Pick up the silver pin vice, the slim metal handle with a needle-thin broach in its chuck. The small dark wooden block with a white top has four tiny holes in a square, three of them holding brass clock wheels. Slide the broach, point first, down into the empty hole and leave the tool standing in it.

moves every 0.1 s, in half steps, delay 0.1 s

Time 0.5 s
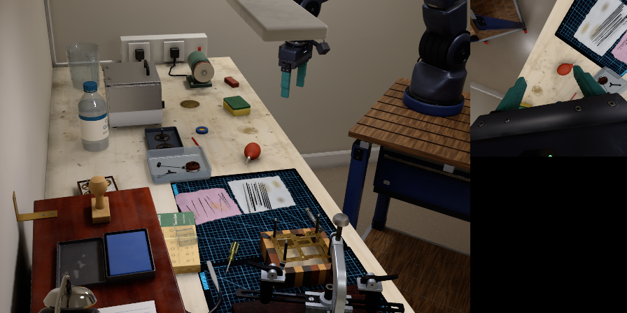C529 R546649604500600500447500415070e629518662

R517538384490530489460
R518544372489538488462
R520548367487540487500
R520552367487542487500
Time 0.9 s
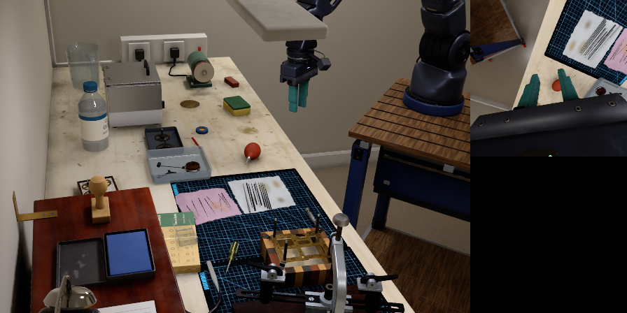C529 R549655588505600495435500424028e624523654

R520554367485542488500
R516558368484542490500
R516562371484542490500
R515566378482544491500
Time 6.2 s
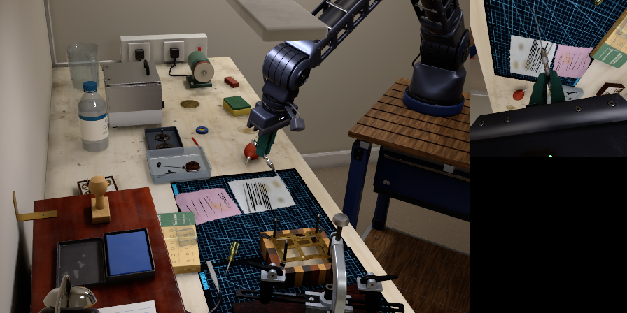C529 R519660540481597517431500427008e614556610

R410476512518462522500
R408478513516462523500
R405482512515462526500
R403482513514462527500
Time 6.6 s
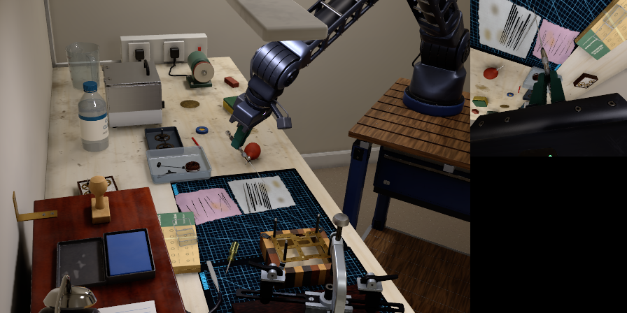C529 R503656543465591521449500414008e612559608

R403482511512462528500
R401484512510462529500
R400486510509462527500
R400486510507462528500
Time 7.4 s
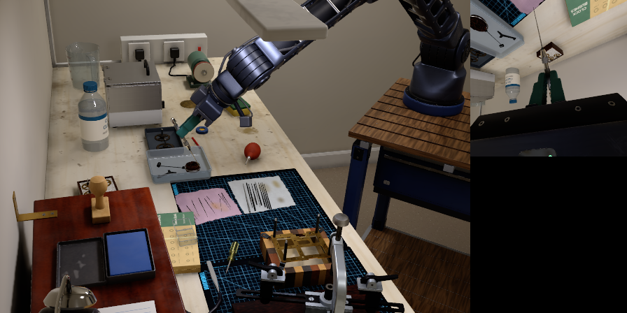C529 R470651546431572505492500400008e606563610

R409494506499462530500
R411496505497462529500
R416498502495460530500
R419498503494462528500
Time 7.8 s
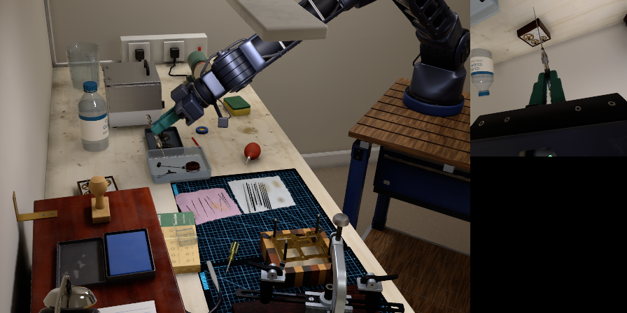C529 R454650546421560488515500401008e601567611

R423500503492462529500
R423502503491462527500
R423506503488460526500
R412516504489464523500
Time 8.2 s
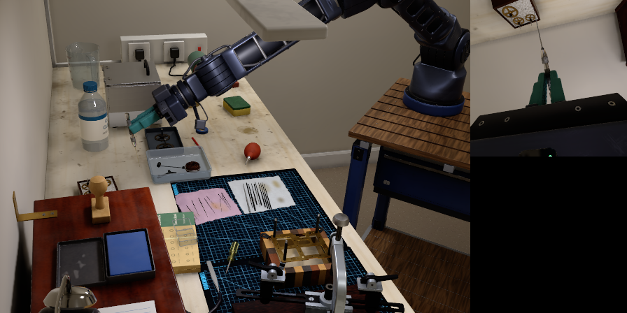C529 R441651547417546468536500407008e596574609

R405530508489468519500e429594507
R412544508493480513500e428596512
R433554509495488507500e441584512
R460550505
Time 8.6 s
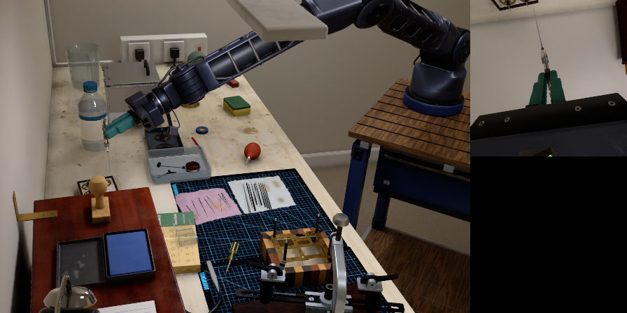C529 R428656548419538455549500413008e587585611

R481538503
R493520504
R500508500
hold
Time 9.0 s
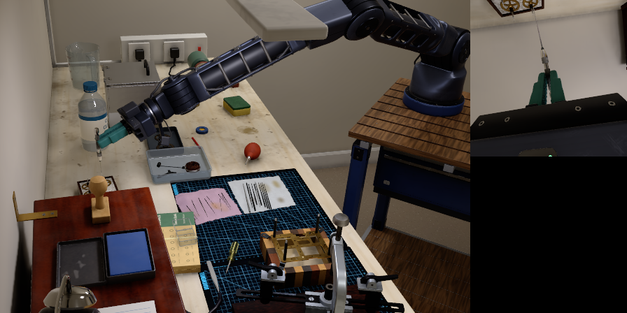C529 R424662548419537453550500413008e582594611

hold
R500500500
hold
R500502500
R500504500
R501508502
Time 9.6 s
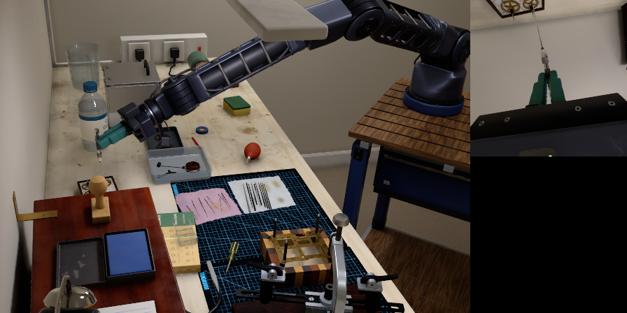C529 R424663548419537453550500413008e582594611

R501510502
R501510502
R500510500
R500510500
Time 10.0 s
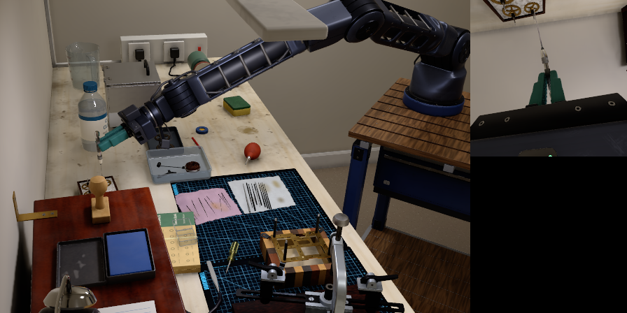C529 R424664548419537453550499413008e582595610

R501512502
R501512502
R501512502
R500512500
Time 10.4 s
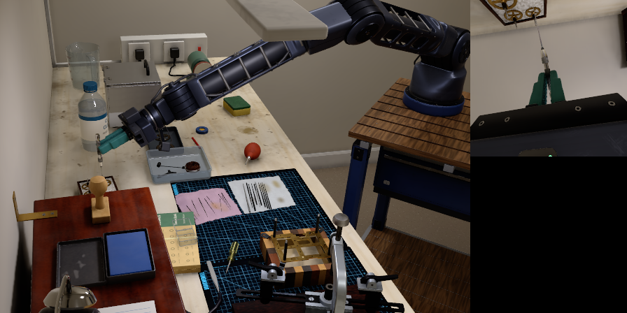C529 R424666548419537453550500413008e582597609

R500512500
R500510500
R500510500
R500510500
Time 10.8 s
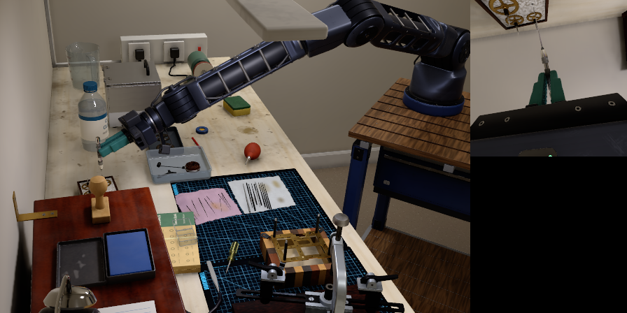C529 R424668548419537453550500413008e582598609

R500510500
R500510500
R500510500
R500512500
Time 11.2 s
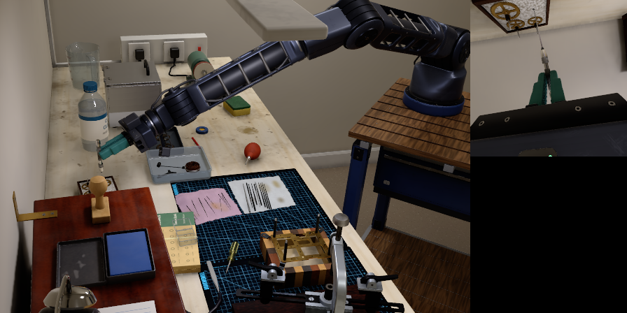C529 R424670548420537453550499413008e582599608

R500512500
R500512500
R500512500
R500510500
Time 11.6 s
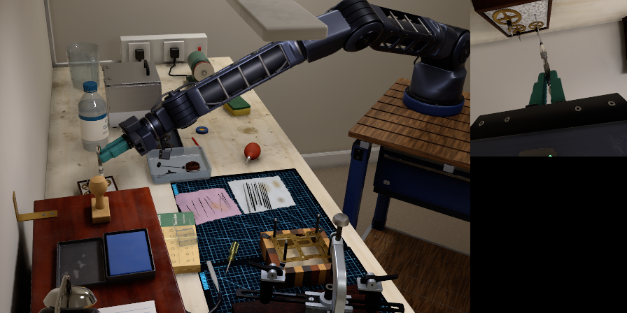C529 R424672548419537453550499413008e582601608

R500508500
R500506500
hold
R500504500
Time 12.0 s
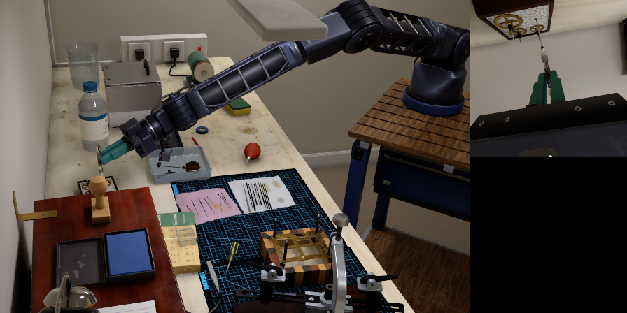C529 R424674548419537453550499413008e582602608

hold
R502502499
R502502499
hold
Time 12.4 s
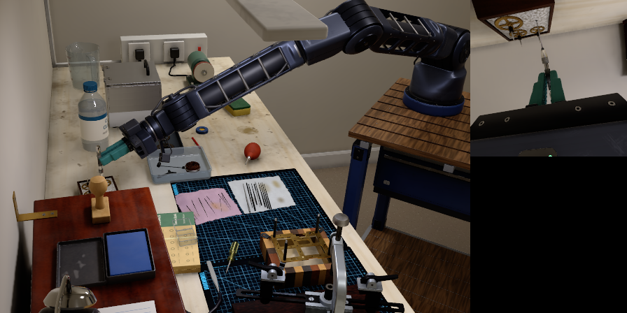C529 R424674548419537453550500413008e582602607

R500502500
R500502500
hold
R500504500
R500500500
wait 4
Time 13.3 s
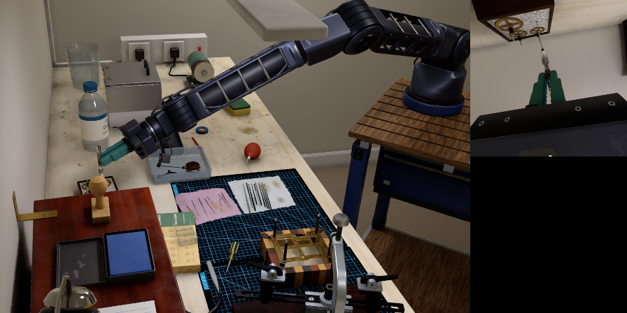C529 R425674548419536453550499413008e582602607

hold
R500500500500500500540
R500500500500500500540
R500500500500500500540
R500500500500500500540
R500498500500500500531
hold
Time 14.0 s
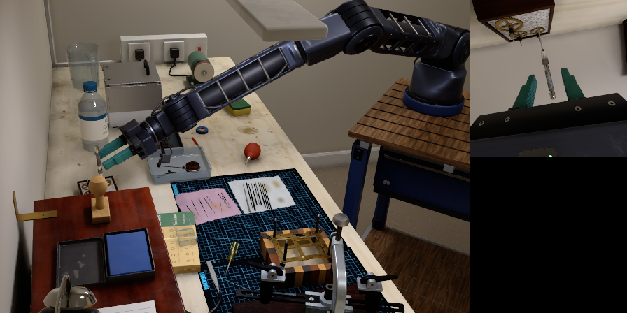C529 R424675548419536453550499413048e582602607

hold
R500500500
hold
R506496504
R515492508
R530482516
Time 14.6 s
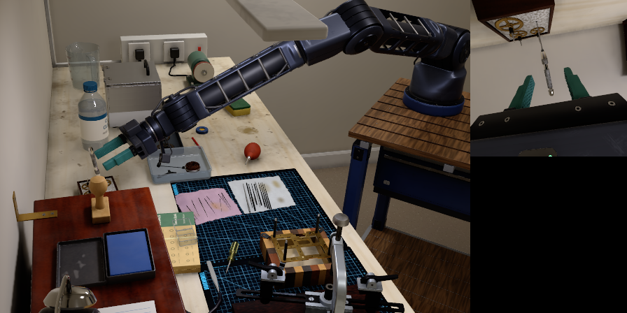C529 R425674549419536453550499413054e583601607

R544476525
R556462535
R565452536
R561446536e558422486
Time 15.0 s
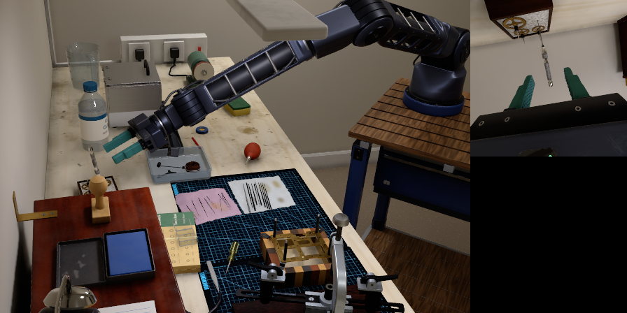C529 R433670553419536453550499413054e591591604

R554446531
R539454523
R529462517
R515476508
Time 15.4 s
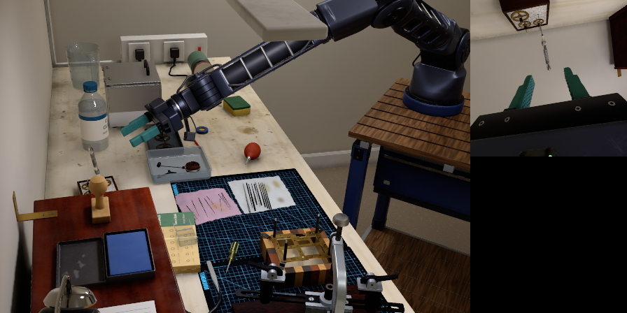C529 R441661558419536453550499413054e598580603

R508488503
hold
hold
hold
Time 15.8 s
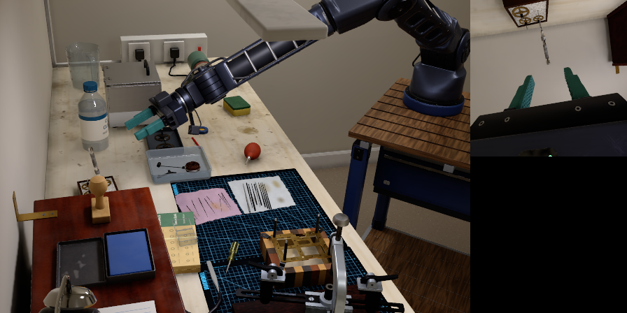C529 R443659559419537453550500413054e599578604

hold
hold
hold
hold
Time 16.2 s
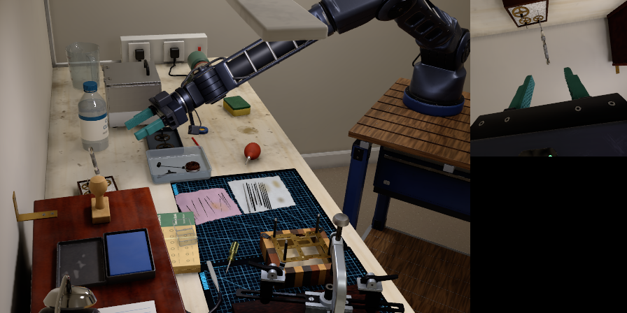C529 R443659559419537453550499413054e599578604

hold
hold
hold
hold
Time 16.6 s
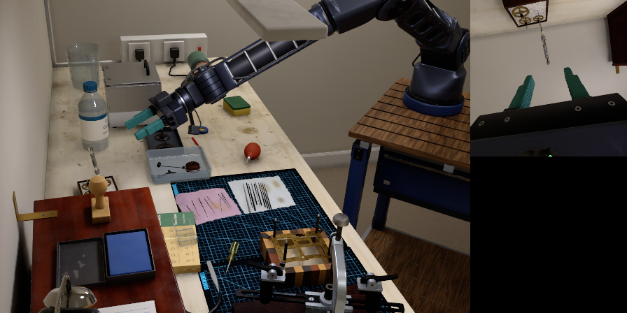C529 R443659559419537453550499413054e599578604

done
